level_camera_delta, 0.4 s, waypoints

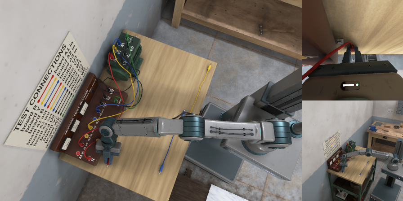R -186 1156 20, -10 77 -63, 99 0 -16, 12. Base. Camera 1171, 2 96 27, 100 -2 0

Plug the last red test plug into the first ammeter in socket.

R504471500503497499494 B500500500
